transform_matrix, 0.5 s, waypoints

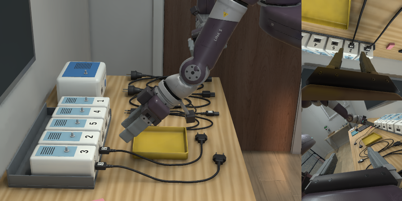R 256 -274 178, 44 89 -14, 82 -46 -33, 94. L 646 25 97, 65 -30 -70, 42 91 0, 51. Camera 999 989 622, -36 -84 -40, -92 39 1
right matrix: 0.354 0.823 0.443 0.256 -0.032 -0.463 0.886 -0.274 0.935 -0.328 -0.137 0.178; gripper: 0.094
left matrix: -0.640 0.416 0.646 0.646 0.292 0.910 -0.296 0.025 -0.710 -0.001 -0.704 0.097; gripper: 0.051

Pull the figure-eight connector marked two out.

right matrix: 0.353 0.824 0.443 0.256 -0.031 -0.463 0.886 -0.274 0.935 -0.327 -0.138 0.178
left matrix: -0.638 0.418 0.646 0.692 0.292 0.908 -0.299 0.004 -0.712 -0.002 -0.702 0.037
